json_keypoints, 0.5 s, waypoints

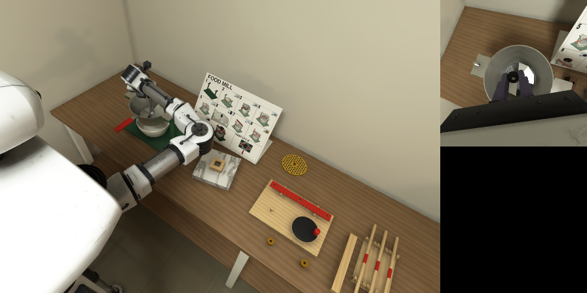R 770 339 1031, 51 29 -81, 50 -87 0, 21. Base. Camera 159 -396 1786, 56 31 -77, 56 -82 8
{"arm": {"points": [708.8, 303.6, 1128.1, 759.9, 356.4, 1031.1, 780.1, 320.9, 1031.0]}, "base": [0.0, 0.0, 0.000]}

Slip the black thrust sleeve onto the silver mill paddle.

{"arm": {"points": [713.0, 306.3, 1122.1, 769.6, 350.3, 1025.4, 779.5, 332.9, 1025.4]}}
